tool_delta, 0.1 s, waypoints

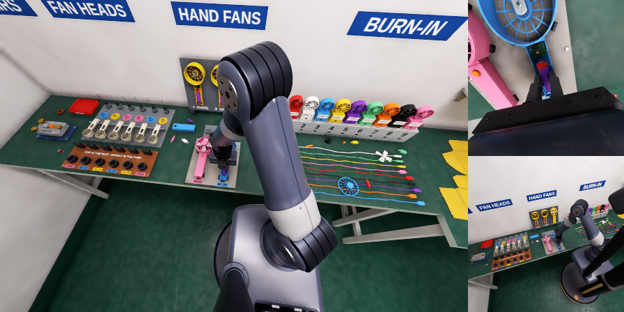R -43 713 346, 0 100 0, 99 0 -12, 17. Base. Camera 743, 0 87 50, 100 0 0

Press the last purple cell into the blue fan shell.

R500500507501500500495 B501500500
